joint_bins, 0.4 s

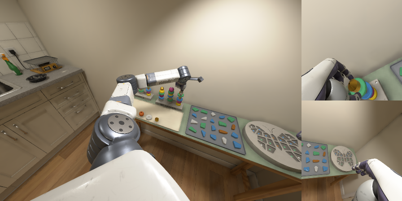R joints 117 15 -78 101 -98 101 -96, 477 31 424, 0 0 -100, 100 0 0, 96, tips 15 -12 123, 21 106 124, 4 106 125, -13 107 122, -28 104 102. L joints 61 70 -57 89 48 -77 63, 588 532 161, 0 0 -100, -71 -70 0, 19, tips 17 -25 124, 15 -74 126, 6 -45 63, -10 -43 56, -22 -41 51. Torso joints 687. Base. Head 63 40. Camera 89 76 609, 35 68 -64, 89 -46 0

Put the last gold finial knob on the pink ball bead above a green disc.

128 128 128 128 128 128 128 255 128 128 128 128 128 128 128 128 128 128 128 128 128 128 128 130 128 129 129 129 126 127 67 127 129 128 128 130 128 128 128 134 128 130 131 128 129 131 128 128 128 128 128 128
